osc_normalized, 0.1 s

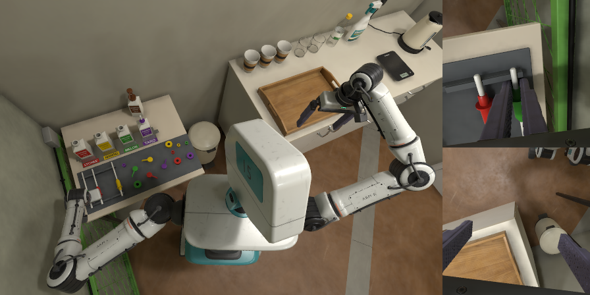R 360 -289 521, 0 0 -100, 0 100 0, 128. L 129 637 27, 9 21 -97, -45 88 15, 13. Base. Camera -59 140 1231, 39 -10 -91, 2 -99 12

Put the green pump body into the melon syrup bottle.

[0.000, 0.000, 0.000, 0.000, 0.000, 0.000, -1.00, 0.008, -0.002, 0.063, 0.008, -0.011, -0.028, 0.86, 0.000, 0.000, 0.000]
